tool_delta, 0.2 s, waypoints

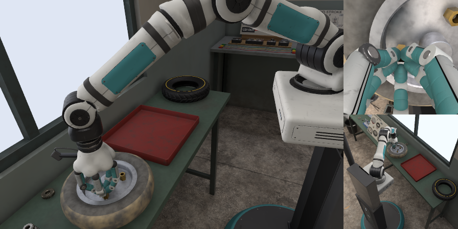R -220 504 466, 0 100 0, 85 0 52, 9, tips 0 -13 146, 12 -4 147, 8 10 147, -7 10 147, -12 -4 147. Base. Camera 611, -3 51 86, 100 6 0

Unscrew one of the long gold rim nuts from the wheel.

R500500500500500502498t500500500i500500499m499499499r501499500l501500500 B500500500
